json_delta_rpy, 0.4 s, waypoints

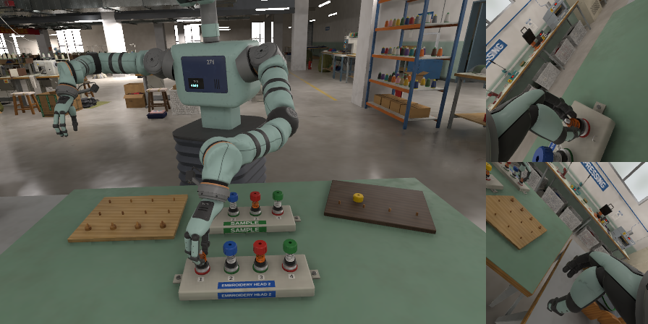R 429 -331 203, 0 -1 -100, 94 34 0, 50, tips 12 8 105, 20 71 106, 5 70 106. L 659 314 61, 0 -1 -100, -100 -9 0, 13, tips 12 -24 105, 21 -49 106, 5 -50 106. Base. Camera 1058 604 457, -84 -40 -37, -41 91 -3

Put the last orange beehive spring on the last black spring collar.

{"right": {"position": {"x": -0.3, "y": -0.1, "z": 0.1}, "rotation": {"roll": -0.1, "pitch": 0.0, "yaw": 0.0}, "grip": 0.63, "thumb": {"thumb_x": 0.0, "thumb_y": -0.1, "thumb_z": 0.0}, "index": {"index_x": 0.0, "index_y": 0.1, "index_z": 0.0}, "middle": {"middle_x": 0.0, "middle_y": 0.4, "middle_z": -0.2}}, "left": {"position": {"x": -15.2, "y": 8.9, "z": 40.7}, "rotation": {"roll": 0.1, "pitch": 0.0, "yaw": -0.6}, "grip": 0.41, "thumb": {"thumb_x": 0.4, "thumb_y": 10.0, "thumb_z": -1.0}, "index": {"index_x": -1.0, "index_y": -14.2, "index_z": -1.0}, "middle": {"middle_x": 0.0, "middle_y": -12.9, "middle_z": -1.0}}}
